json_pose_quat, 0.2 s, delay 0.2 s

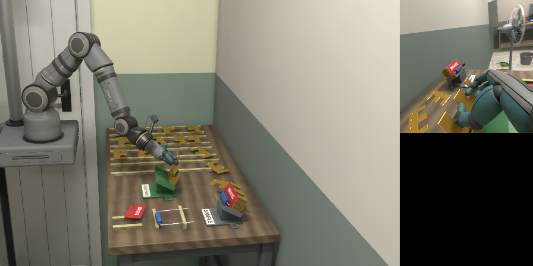R 526 -290 959, 82 3 -56, 3 -100 -1, 10, tips 14 22 91, 15 53 92, 5 37 53. Base. Camera 321 -1751 1626, 17 92 -36, 98 -17 3
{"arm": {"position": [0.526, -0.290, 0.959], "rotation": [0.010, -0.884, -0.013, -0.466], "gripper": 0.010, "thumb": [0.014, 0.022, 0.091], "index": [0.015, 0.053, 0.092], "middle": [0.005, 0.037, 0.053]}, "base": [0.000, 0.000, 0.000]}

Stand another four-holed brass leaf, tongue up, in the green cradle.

{"arm": {"position": [0.523, -0.289, 0.946], "rotation": [0.010, -0.886, -0.013, -0.463], "gripper": 0.000, "thumb": [0.014, 0.029, 0.089], "index": [0.016, 0.046, 0.089]}}
